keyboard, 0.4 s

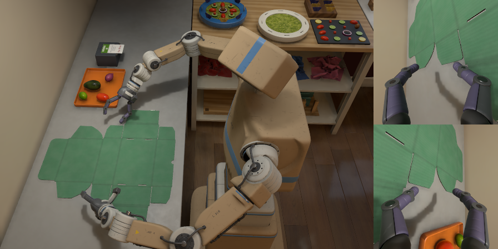R -334 1171 1064, -55 58 -61, -70 -71 -4, 72, tips 0 -45 146, 0 44 147. L -349 1172 643, -50 57 65, 70 71 -9, 72, tips 0 45 146, 0 -44 147. Base. Camera 1219, 0 76 65, 100 0 0

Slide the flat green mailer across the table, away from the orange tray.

R> a1 f2 L> f1
